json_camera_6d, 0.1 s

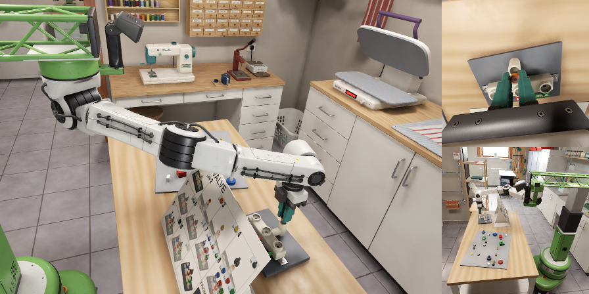R 200 215 947, -7 84 53, 43 50 -75, 16. Base. Camera 769, 7 -84 -53
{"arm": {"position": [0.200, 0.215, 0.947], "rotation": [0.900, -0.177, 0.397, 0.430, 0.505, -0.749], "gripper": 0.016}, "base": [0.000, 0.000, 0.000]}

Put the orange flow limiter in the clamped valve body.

{"arm": {"position": [0.201, 0.218, 0.952], "rotation": [0.900, -0.178, 0.397, 0.430, 0.504, -0.749], "gripper": 0.000}, "base": [0.000, 0.000, 0.000]}
